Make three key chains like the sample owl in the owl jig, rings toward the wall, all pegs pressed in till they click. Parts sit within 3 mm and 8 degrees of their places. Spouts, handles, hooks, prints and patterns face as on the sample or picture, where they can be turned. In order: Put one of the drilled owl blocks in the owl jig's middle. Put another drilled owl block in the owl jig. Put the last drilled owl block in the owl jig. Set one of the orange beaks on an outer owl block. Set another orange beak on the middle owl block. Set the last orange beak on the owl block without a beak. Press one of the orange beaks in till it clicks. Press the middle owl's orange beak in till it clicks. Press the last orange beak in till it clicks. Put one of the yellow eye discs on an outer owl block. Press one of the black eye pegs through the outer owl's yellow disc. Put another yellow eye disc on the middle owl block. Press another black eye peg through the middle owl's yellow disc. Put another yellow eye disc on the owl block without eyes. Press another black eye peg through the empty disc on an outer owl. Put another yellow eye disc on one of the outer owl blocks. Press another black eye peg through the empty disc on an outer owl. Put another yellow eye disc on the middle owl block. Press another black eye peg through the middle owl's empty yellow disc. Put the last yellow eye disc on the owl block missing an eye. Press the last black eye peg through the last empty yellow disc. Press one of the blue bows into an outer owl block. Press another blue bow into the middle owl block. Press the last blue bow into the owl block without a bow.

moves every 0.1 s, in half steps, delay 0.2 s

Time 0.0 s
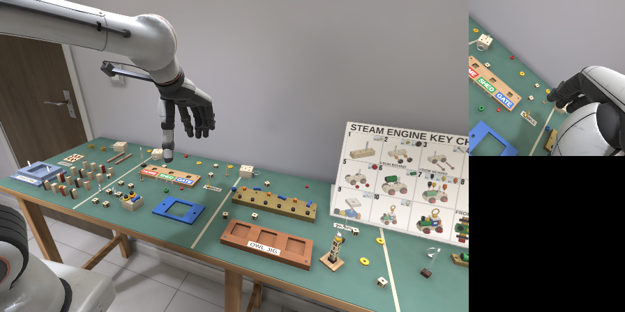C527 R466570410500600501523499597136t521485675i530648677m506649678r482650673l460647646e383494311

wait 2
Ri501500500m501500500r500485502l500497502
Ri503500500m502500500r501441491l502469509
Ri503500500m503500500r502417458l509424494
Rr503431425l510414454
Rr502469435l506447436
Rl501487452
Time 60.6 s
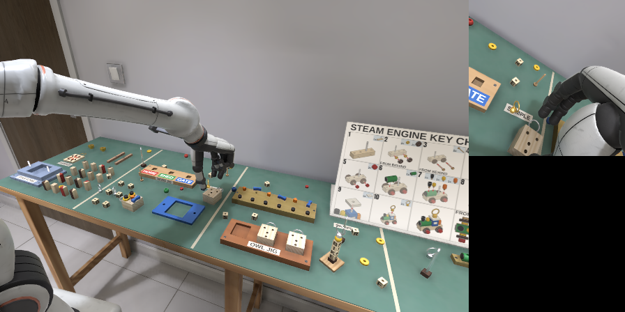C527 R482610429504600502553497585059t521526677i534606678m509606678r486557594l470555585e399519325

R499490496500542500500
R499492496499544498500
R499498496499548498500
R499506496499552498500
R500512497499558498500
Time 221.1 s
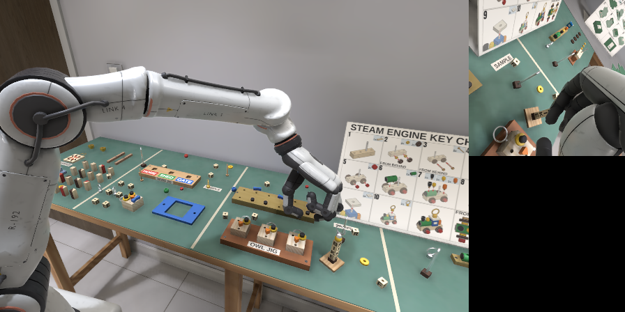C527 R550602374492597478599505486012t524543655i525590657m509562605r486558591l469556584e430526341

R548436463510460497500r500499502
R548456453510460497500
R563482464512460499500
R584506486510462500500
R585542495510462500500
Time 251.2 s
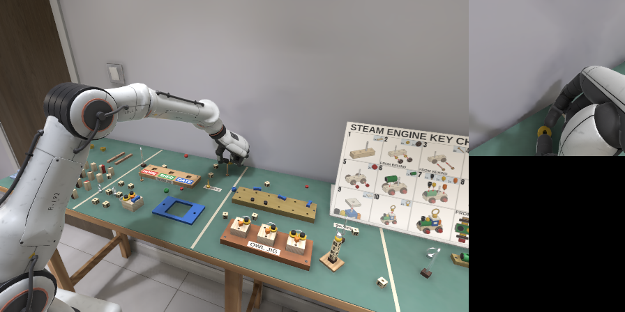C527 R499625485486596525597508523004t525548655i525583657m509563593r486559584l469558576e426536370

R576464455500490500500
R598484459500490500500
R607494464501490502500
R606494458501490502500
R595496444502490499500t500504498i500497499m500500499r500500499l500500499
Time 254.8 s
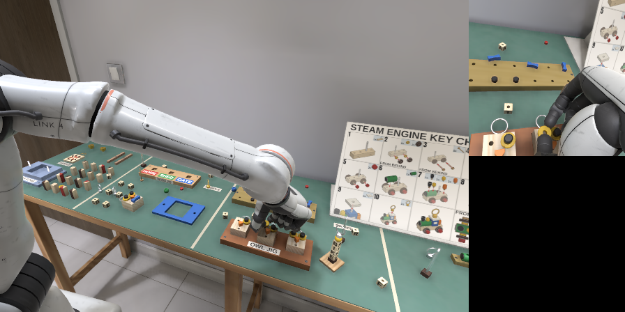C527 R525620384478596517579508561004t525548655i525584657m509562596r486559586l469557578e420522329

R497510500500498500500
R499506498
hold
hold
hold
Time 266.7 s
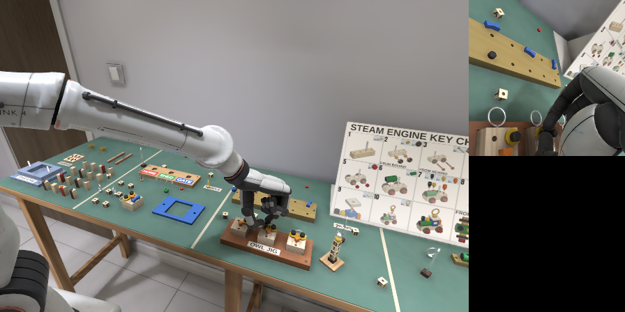C527 R525620384517596479583498556000t524552655i526578658m509564589r486561579l469559572e405519328

R499500498t501500500i500499500r500500501
R500498500t500499500i499501500
R500498500t500498500i499502500
Rt500497500i500503500
Rt500497500i500503500r500500499
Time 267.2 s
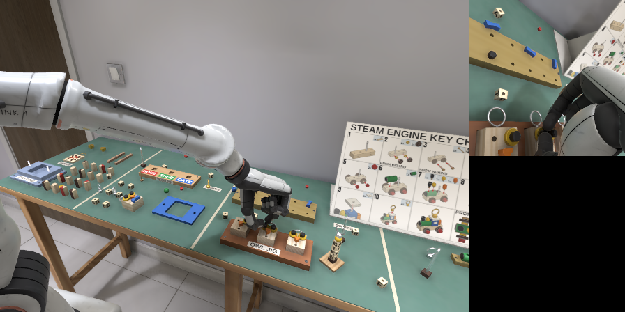C527 R525620384516596478583499556000t524551655i526578658m509564589r486561580l469559572e405519328

Rt500492499i499510499m500498506r500497504l500499502
R500496500t500494499m500499508r499499506l501497507
R498484501t500497499m500500508r499499507l501498505
R494470502501502502500m500500508r500499503l501498508
R471468508501506502500t500501500m500499507r500500503
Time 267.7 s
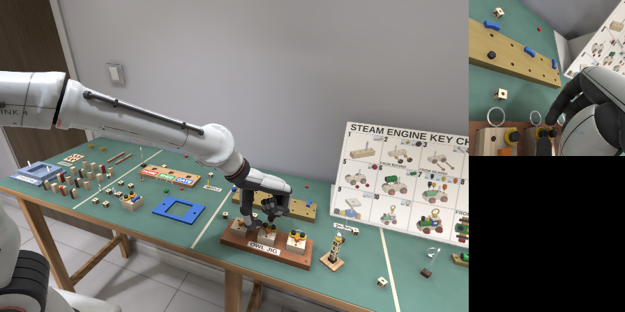C527 R525620384516596478583499556012t524543655i525589657m509563596r486560585l469557577e405519328

R447476516500510500500m500500503r500500503l501499505
R424488525500512500500m500500503r500500503
R409494531501514502500r500500503l501500502
R400498533501514502500r500499502
R396500533501514502500r500499502
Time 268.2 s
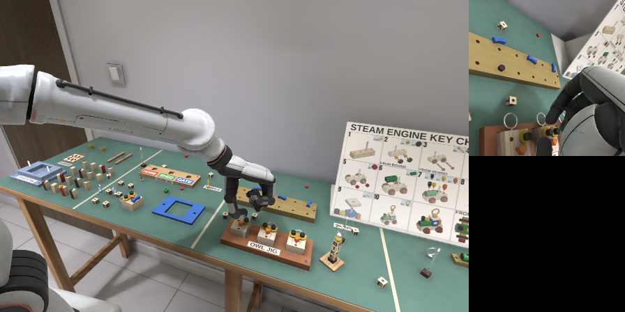C527 R509614389514597478588498548011t524544654i525590657m509562604r486559591l470555584e396519322

R397502535502514503500
R399502534501514504500r500499502
R399502534501514504500
R397500535501516504500
R396502533501516504500
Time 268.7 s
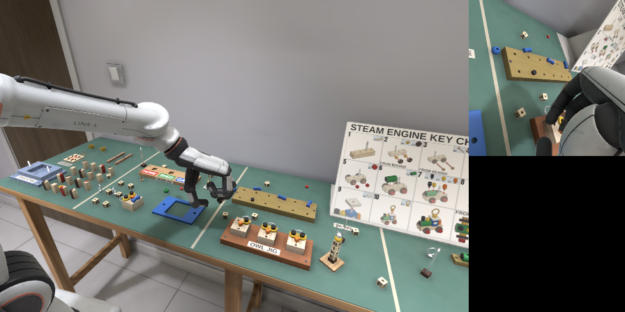C527 R481614399511597478593497536011t524544654i525590657m509562605r486557594l470555585e391520313

R399502534501514504500
R399502534501514504500
R397502535501514504500
R399502534501514504500
R399502534500516507500
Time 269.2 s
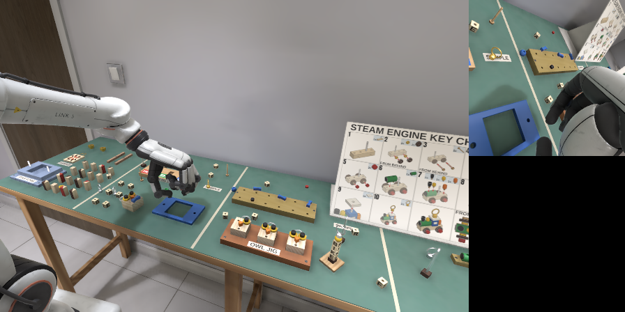C527 R453614408508597479597497522011t524544654i525590657m509562605r486557594l470555585e397520312

R399502534500516507500
R399502534501514504500
R399502534501514504500
R396502533501514504500
R396502533501514504500
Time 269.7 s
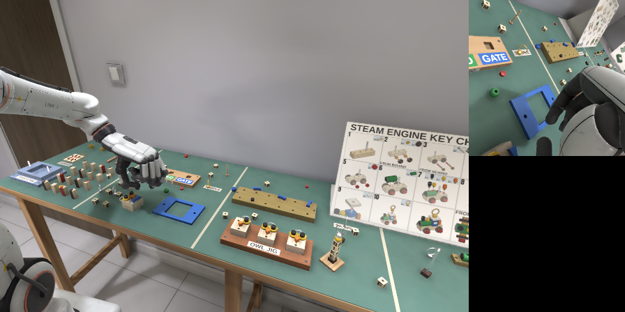C527 R426614417504598480600497509011t524544654i525590657m509562605r486557594l470555585e399519324

R399502534501516504500
R400502533501516504500
R399500534501514504500
R396500533501514504500
R399502534501514504500
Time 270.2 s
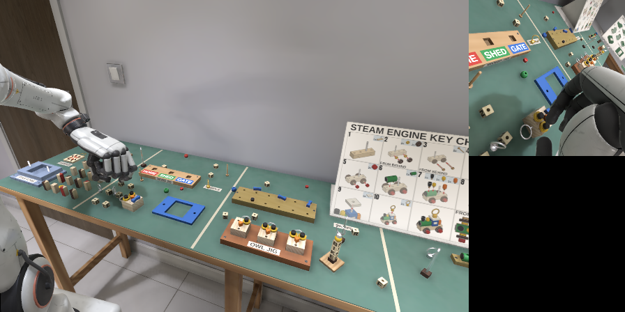C527 R401614425502598481600498496011t524544654i525590657m509562605r486557594l470555585e396520337

R400502533501514504500
R400500533502514503500
R396502533502516503500
R397504532501516504500
R400504533501514504500
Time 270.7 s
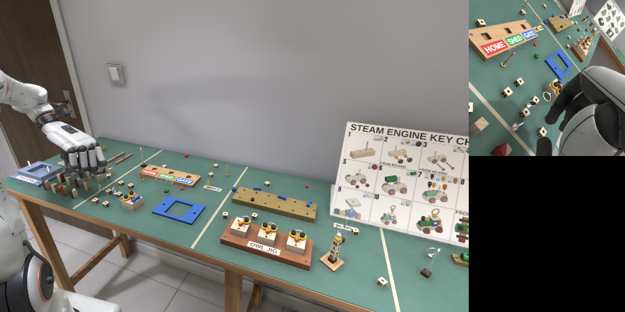C527 R373614434499598482598498482011t524544654i525590657m509562605r486557594l470555585e385525354

R405506532502512503500
R417514528501512502500
R434524521501510502500
R458528513501508504500
R477528506501506504500
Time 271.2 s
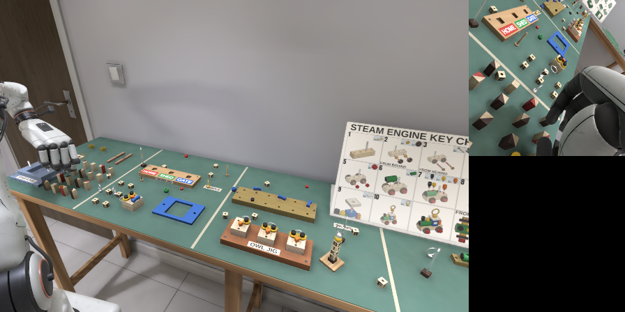C527 R347617443498599483595497469011t524544654i525590657m509562605r486557594l470555585e369539371

R492518503
hold
hold
hold
hold
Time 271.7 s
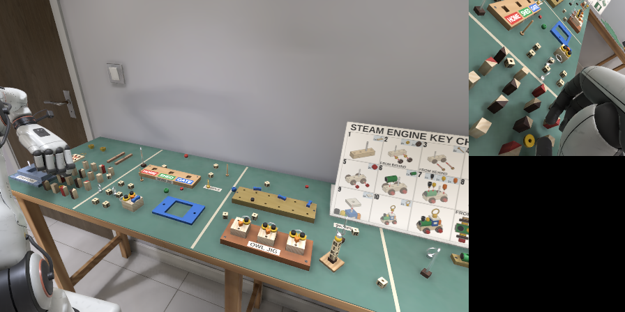C527 R343621444496599484594498466011t524544654i525590657m509562605r486557594l470555585e368541374

hold
hold
R502498496
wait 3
R503500498496502501500
R500502497490504503500
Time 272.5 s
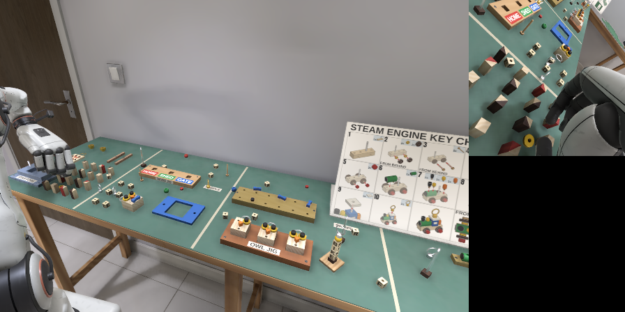C527 R343621444495599484594499467011t524544654i525590657m509562605r486557594l470555585e368541374

R499506496485504503500
R499510496487504502500
R500514497492504503500
R500516497494502502500
R500516497
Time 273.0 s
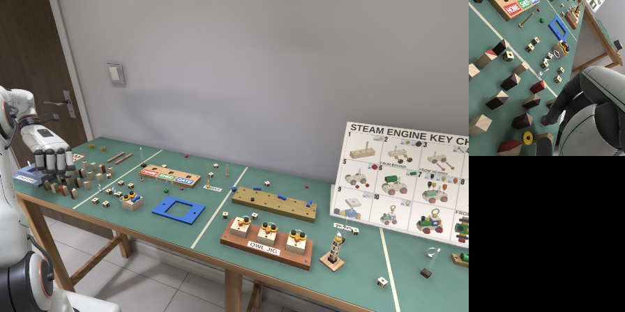C527 R343623443493596474593497464011t524544654i525590657m509562605r486557594l470555585e367544378

R502520499
R502520499
R502520499
R500518497
R502518496
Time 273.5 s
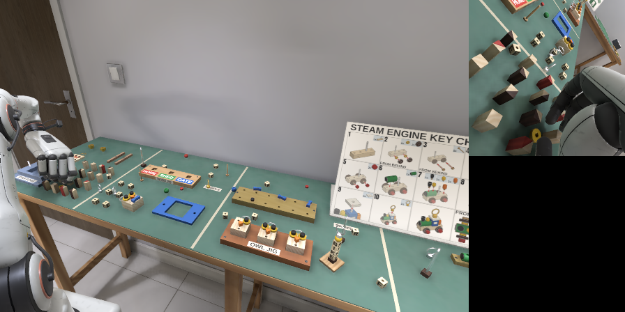C527 R343629442492596472593497463011t524544654i525590657m509562605r486557594l470555585e366546380

R500514497
R502512499
R502508499
R503506498
hold
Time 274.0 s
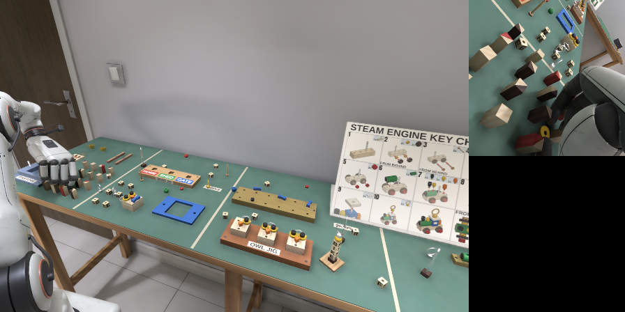C527 R343634442492596473593497463011t524544654i525590657m509562605r486557594l470555585e366547381

hold
Rt500502500i500497500
Rt500504500i500495500
R500502497
Rt500503501i500496501
Rt500502501i500496501
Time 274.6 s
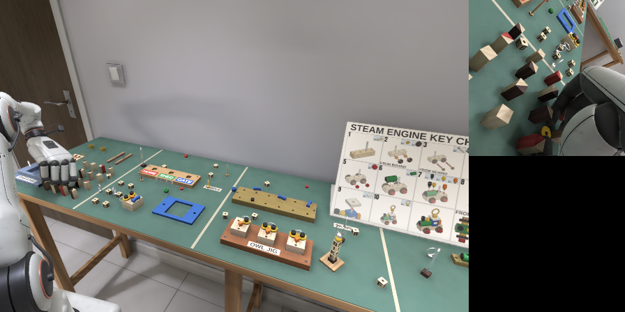C527 R343634442492596473593497463006t524547654i525586656m509562605r486557594l470555585e366547380

Rt500502500i500496500
Rt500499499i500499499
Rt501501498i501498498m500499498r500500498l500501498
Rt501502499i501497499m500500495r500500496l501500496
Rr500500496l501500496
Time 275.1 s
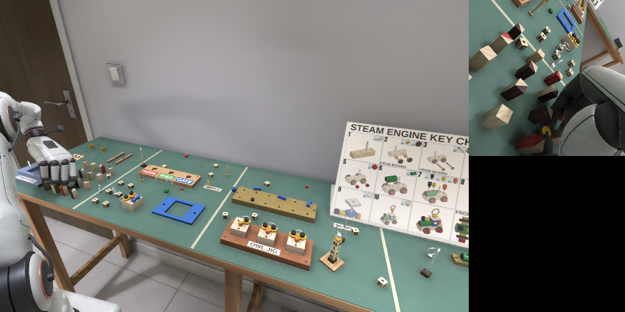C527 R343634442492596473593497463004t524548654i525584656m509562605r486557594l470555585e366547380

Ri500497500m500500495r500500496l501501496
Rt501503499m500500496r500500496l500501496
Rm500500496r500501496
Rm500500496r500501496l500501497
R500496497
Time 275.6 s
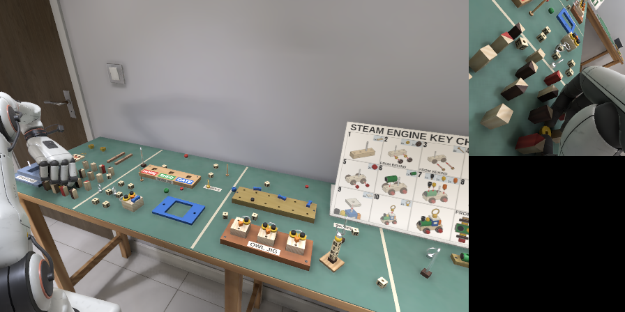C527 R343634442492596473593497463004t524548654i526584656m509562597r486557587l470556578e366547380

R500490497m500501498r499502498l500501498
R502482499t500504499i500497499r499502498
R502476499t500502499i500498499
R502474499501500502500t500502500m500500501r500500501l501500501
R500474497503500500500m500499502
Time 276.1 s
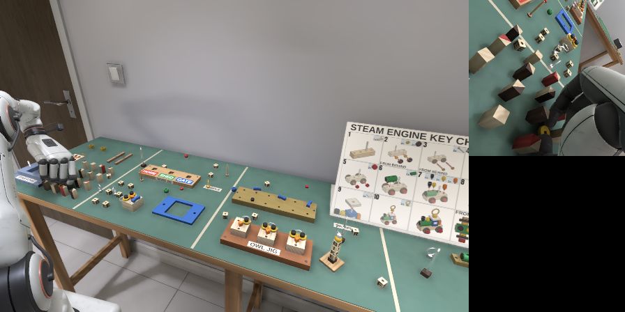C527 R343631442492596473593497463004t525548654i525584657m509563593r486560583l469558575e366547380

R502470496507496500500r500499502l501499502
R502468496512492499500
R501466494514492499500
R502466496516490498500
R506466495510492497500m500500501r500500501
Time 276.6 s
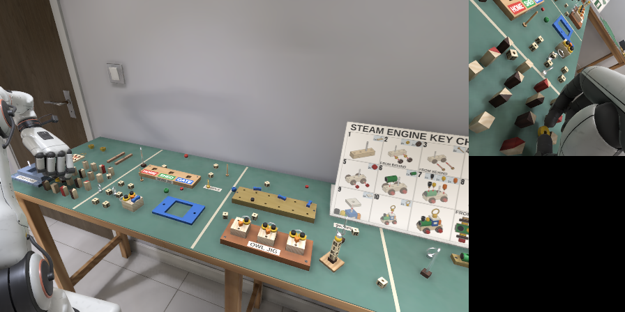C527 R343624443493597479594499466004t525548655i525584656m509562595r486559585l470557577e367543376

R515470494503494498500
R538480488500492500500
R562488480498488501500t500503499r500500499
R583492472497486500500i501497499m500501499r500501498l500501499
R593494468497486500500m500501498l500501498
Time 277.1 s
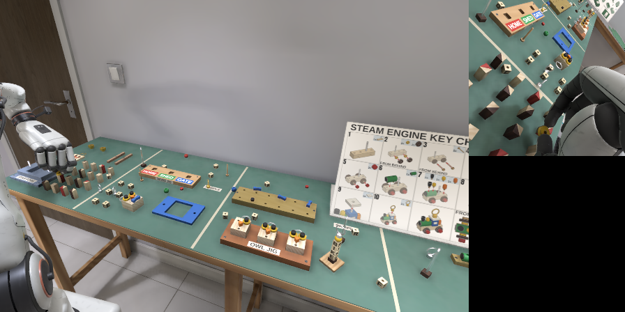C527 R349617441495599484597501474004t525548655i525584656m509562596r486559586l470557577e371536369

R601496466497484500500t500504498i501496498m500501497r500501497l500501498
R606498466498482497500m500500496r499501497l500501498
R603498465498484497500m500501496r499501497l500501498
R603498465498484497500r500501497l500501498
R604498467498484497500r500501498
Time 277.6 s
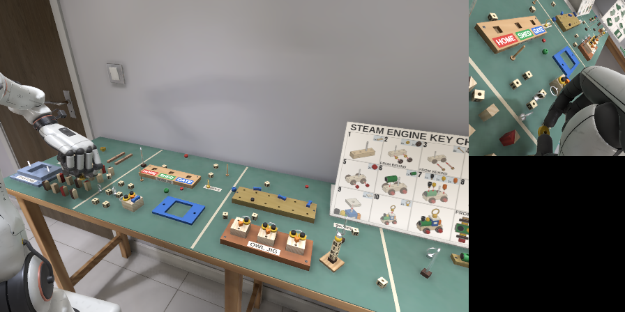C527 R377617432497598481600501490004t525548655i526584657m509563591r485560582l469559574e387524351

R604498467498484497500
R603498465498482497500
R605498464499482496500
R604498467499484496500
R604498467498484497500
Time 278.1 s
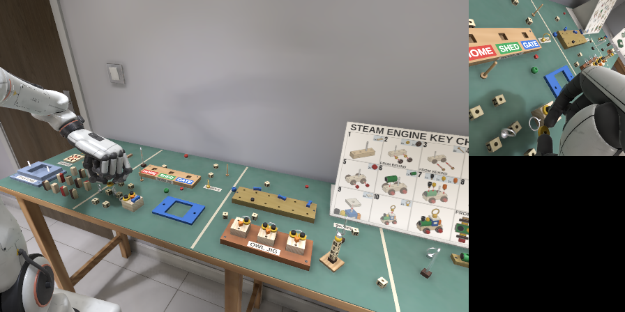C527 R405616423501598480600501507004t525548655i526584657m509564590r486561580l469559573e397520333

R604498467498484497500
R604498467498482494500
R603498465498482494500
R603498465499484496500
R604498467499484496500
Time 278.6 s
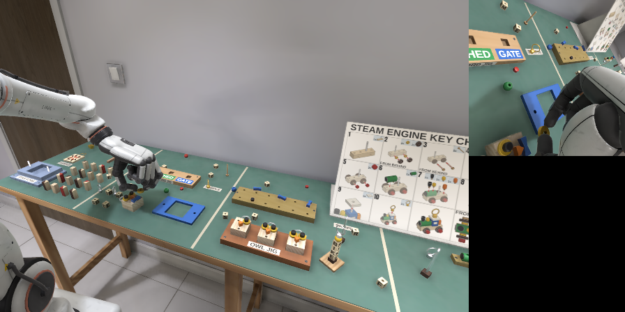C527 R433616414505598478597500522004t525548655i526584657m509564590r486561580l469559573e399519318

R601498466499484496500
R604496467498482494500
R606496466500482493500
R606498466501484494500
R603498465499484496500
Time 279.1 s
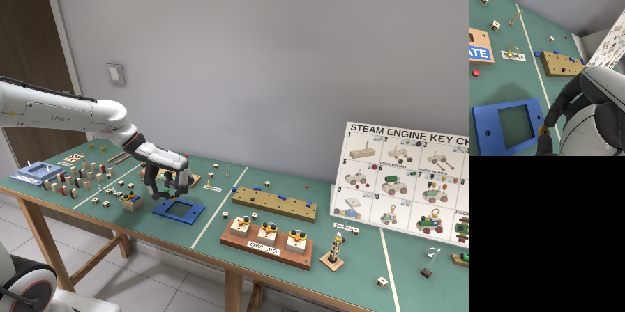C527 R461616405509597478593499538004t525548655i526584657m509564590r486561580l469559573e394521309

R604498467498484494500
R606498466500482493500
R603498465501482494500
R599498466501484494500
R588502471500488493500
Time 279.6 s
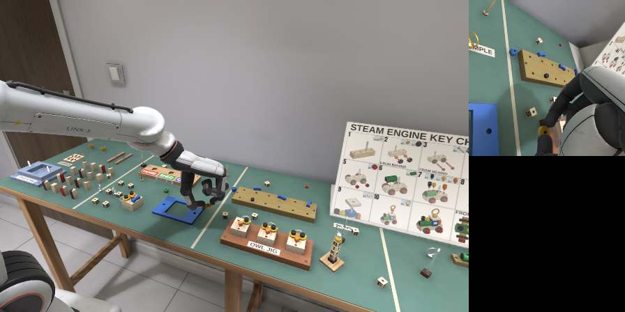C527 R489616396514597480585498552004t525548655i526584657m509564590r486561580l469559573e390520314

R576506475498488494500
R554512483499490496500
R533516488
R515510494500498497500
hold
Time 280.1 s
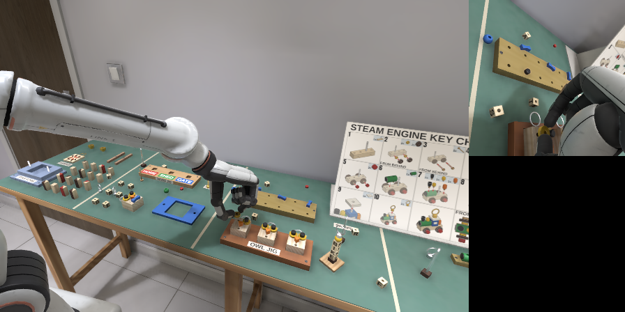C527 R506619391518596481580497560004t524548655i526584657m509564590r486561580l469559573e394519321

Rt500503499i500497499l501500500
Rt500502499i500498499m500499502r500499502l501499502
R500500500m500499504r500499503l501499503
Rm500499505r500499504l501499503
R498500501r500499503l501499503
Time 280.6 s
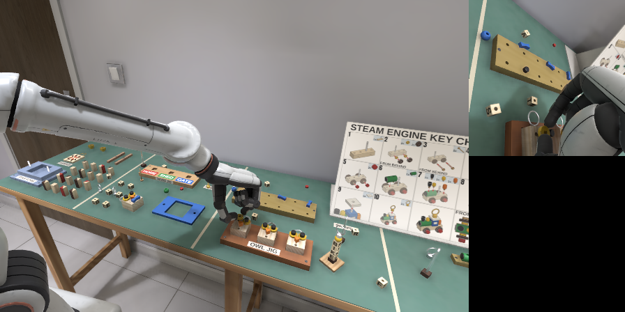C527 R507619391519596481580496560004t524548655i525584657m509563591r486560581l469559574e394519321

R498500501
R498500501
Rm500500501
R500500500
hold
R500502500
R497504500501500502500
R497508500
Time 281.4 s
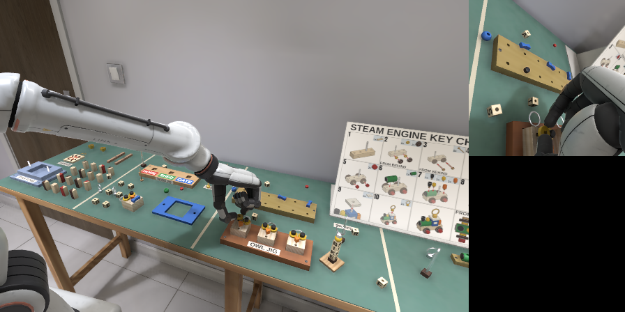C527 R507620391519596481580496560004t524548655i525584657m510563596r486559585l469557577e394519321

R499510498501500502500
R500510500
R500508500
hold
R499502498
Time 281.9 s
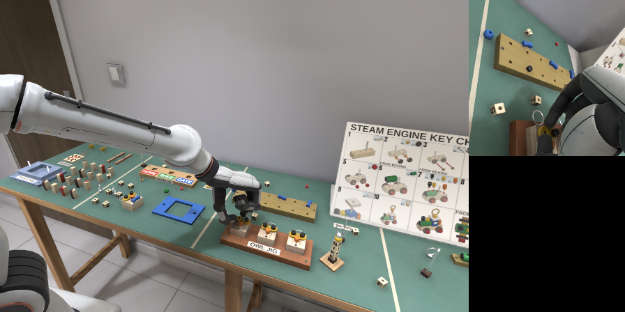C527 R506622391518597482580496560004t524548655i525584657m510563596r486559585l469557577e395519321

hold
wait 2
R498500501t500501500i500499500
Rt500500501i500499500
R500500500t500499500i500501500
Rt500498500i500502500
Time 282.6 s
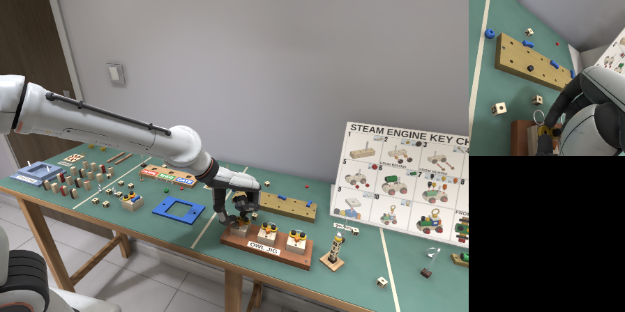C527 R506622391518597482580496560004t524548655i525584657m510563596r486559585l469557577e395519321

Rt500497500i500503500
R500496500i499504500m500500502r500499502l500499502
R500486500m500499505r500500503
R500476503m499499507r500500503l500500504
R507474520498500501500m499499505r500500503l501500502
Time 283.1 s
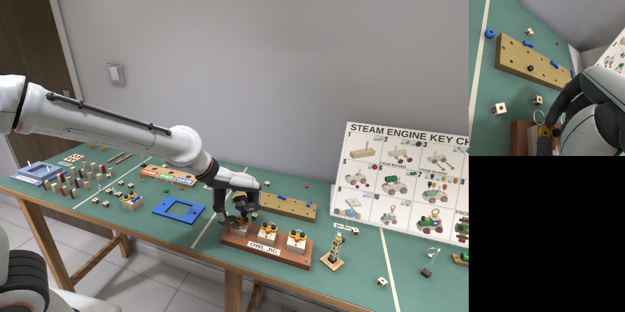C527 R506621391518597482580496560009t524545655i525588657m510562598r486558587l469556579e395519321

R518478542m500500503r500500503l501500502
R528486563m500501503r500500503l500500502
R535494579497498500500r500500503l500500502
R535500586r500499502l500500502
R534502584498500501500m500500501r500499502
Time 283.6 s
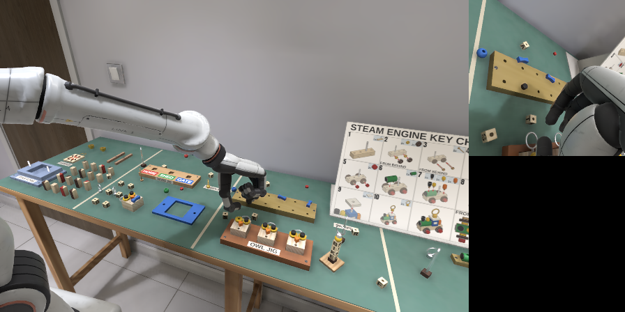C527 R511617401517597481580498560009t524545655i525589657m509562604r486558591l469556582e400519325

R529508571l501499501
R523514555499500498500
R515520534
R507520517502498499500
R502512506
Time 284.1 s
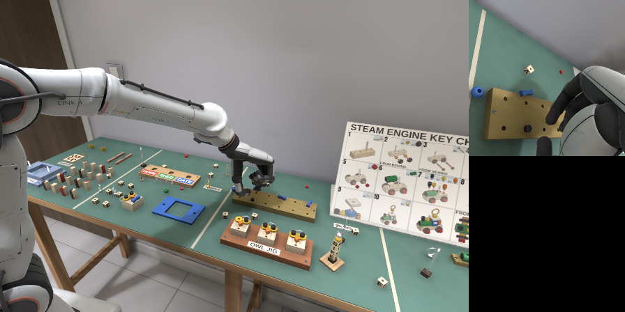C527 R519620421516596477580501560009t524545655i525589657m509562605r486557594l470555584e416522342

R500504500
hold
hold
hold
hold
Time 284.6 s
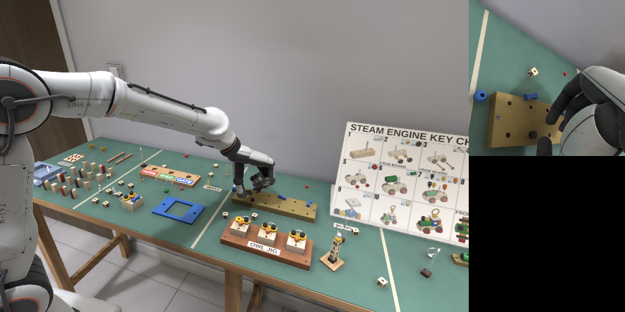C527 R519622422516596478580500561009t524545655i525589657m509562605r486557594l470555584e417523343

R498496497
hold
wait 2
R498504501
R497510502
R495516504
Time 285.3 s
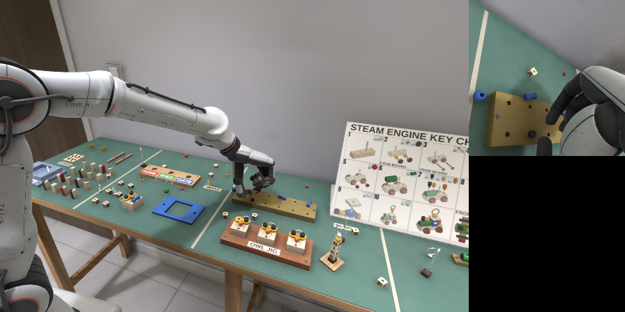C527 R519622422517596479580500561009t524545655i525589657m509562605r486557594l470555584e417523342

R494518502
R496518501
R498514501
R500510500
R499506498
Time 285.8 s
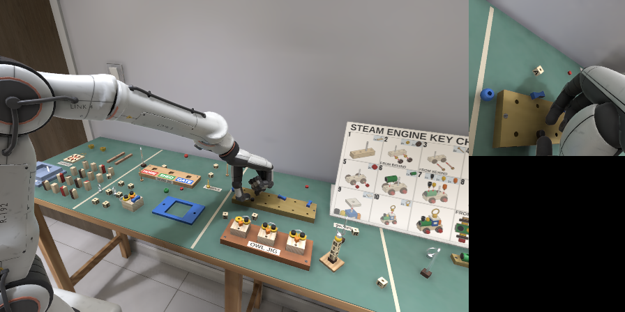C527 R518627422516596478580500561009t524545655i525589657m509562605r486557594l470555584e418523344

R499504498
hold
hold
hold
Rt500505500i500495500
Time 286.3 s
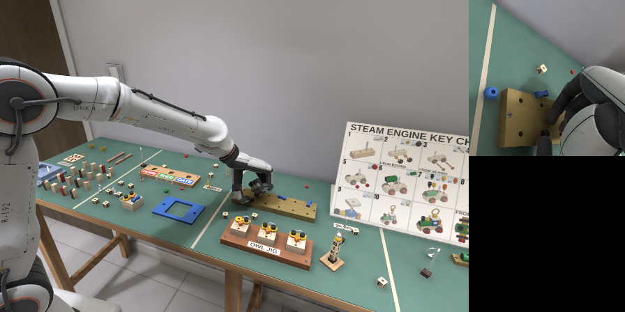C527 R518628423516596478580500561009t524545655i525589657m509562605r486557594l470555584e418523344

hold
Ri501495500
R499498498t500503500i501495500
Ri501495500
Rt500503500i500495500
Rt500503500i500495500
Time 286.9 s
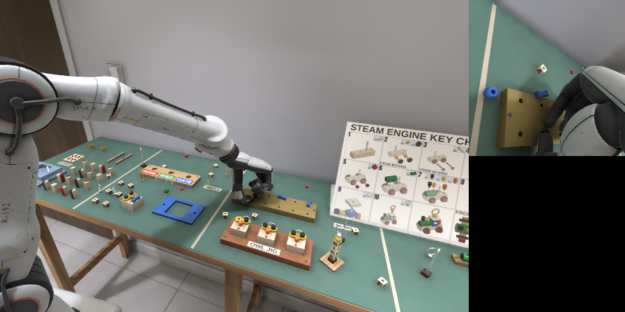C527 R518628423516596479580500561000t524551655i526582657m509562605r486557594l470555584e418523344

Rt500504500i500495500
Rt501502498i501497498m500500499
Rt501503497i501497497m500500497r500500497l500500498
Ri501496497m500500496r500500496l500501497
Rt500504498m500500496r500500496l501501496
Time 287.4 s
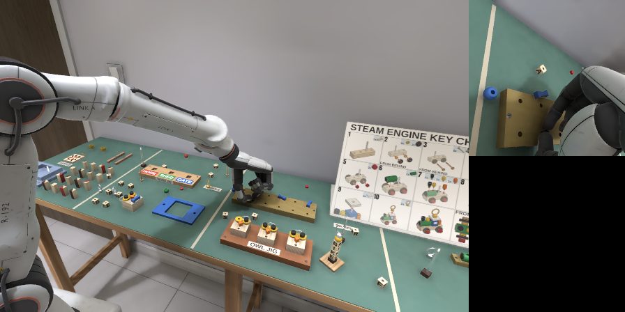C527 R518628423516596479580500561000t524551655i526579657m509562604r486557593l470555584e418523344

Rt500505498m500500496r500501496l501501497
Rt501506498i501495498m500500496l500501497
Ri501495497m500500496r500501497l500501497
R499496498t502507497i501493497m500501497r499501497
R499488498
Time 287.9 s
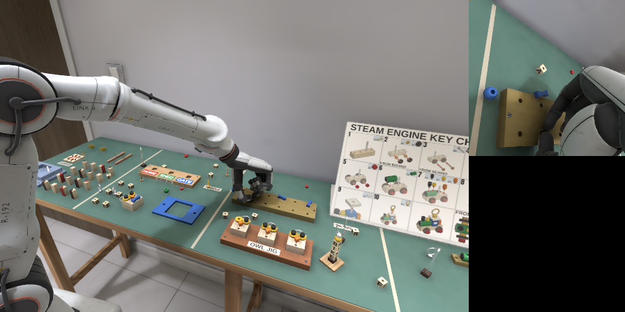C527 R518628423516596479580500561000t524552654i526579657m509562598r486558587l470557579e418523344

R499480498t501509496i501492496m500501498r500501497l500500498
R500478500
R500474500t502510495i502491495m500500497r500501498l501501498
R499468498
R496458491500502500500t502511495i502490495m500500497r499501498l500501498
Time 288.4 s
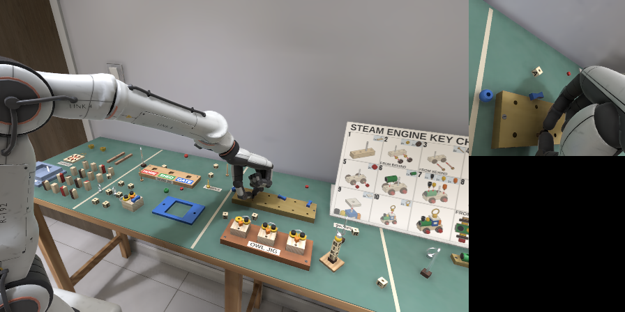C527 R518624423517596479579500561000t524552655i526579657m509563594r486559583l469558576e417523343

R490446480
R481448457500504500500t502513494i502488494m500501498r500501498
R471464429500504500500
R464482413500504500500
R462492406498504501500m500500499r500501498l500501499
